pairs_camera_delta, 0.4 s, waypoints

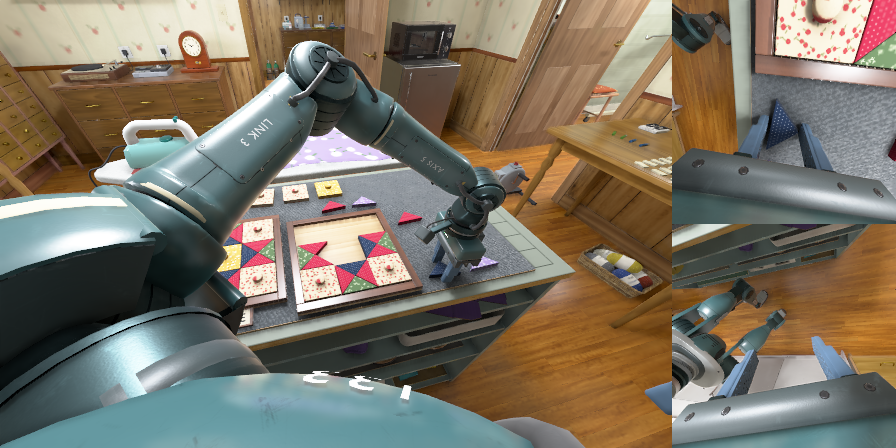R 358 165 254, -22 76 62, 93 -3 37, 75. L 237 96 554, 0 73 69, -10 -68 72, 43. Base. Head 38 43. Camera 469, 0 -73 -68

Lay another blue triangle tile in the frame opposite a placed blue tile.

R: rotation rx=+0.1 ry=+0.5 rz=-0.4 | L: position x=+1 y=+0 z=+0 rotation rx=+0.0 ry=+0.1 rz=+0.1 grip=-10 | base forward=+0 left=+0 turn_left=+0.0
